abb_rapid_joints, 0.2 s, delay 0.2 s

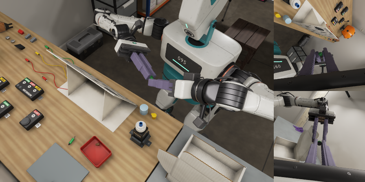R joints 98 51 -69 125 100 -19 -19, 398 50 380, 26 96 0, 84 -23 50, 13. L joints 143 54 -107 95 -20 68 -76, 406 89 383, 9 -84 -53, 84 -23 50, 28. Torso joints 215. Base. Camera 733 377 919, -39 -45 -80, -76 65 0
T_ROB_R: MoveAbsJ [98.4,51.3,-68.9,125.2,99.6,-19.4,-19.0], vmax, fine, tool0;
T_ROB_R: g_MoveTo 13.2;
T_ROB_L: MoveAbsJ [142.5,54.1,-106.8,95.3,-20.3,67.6,-76.4], vmax, fine, tool0;
T_ROB_L: g_MoveTo 27.9;
Set_torso [215.5];
Set_base [0.0,0.0,0.0];

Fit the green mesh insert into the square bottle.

T_ROB_R: MoveAbsJ [103.4,50.2,-69.0,121.4,108.4,-34.0,-22.5], vmax, fine, tool0;
T_ROB_R: g_MoveTo 0.0;
T_ROB_L: MoveAbsJ [144.3,56.2,-105.8,89.3,-19.7,76.3,-76.9], vmax, fine, tool0;
Set_base [-0.2,0.0,0.0];
